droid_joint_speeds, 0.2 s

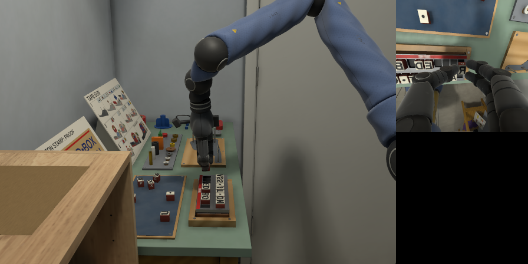R joints -2 135 -3 118 -73 33 -128, 492 -630 97, -12 -15 -98, -37 -91 19, 13, tips 0 -18 176, 15 17 177, -15 18 177. Torso joints 382. Base. Camera 876 383 523, -32 -90 -29, -94 34 -1

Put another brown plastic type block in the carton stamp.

[0.01, -0.01, -0.02, 0.04, 0.00, -0.03, 0.02, 1.00, 0.000, 0.000, 0.000, 0.000, 0.000, 0.000, 0.000, 0.000, 0.000, 0.001, 0.000, 0.000, 0.00]
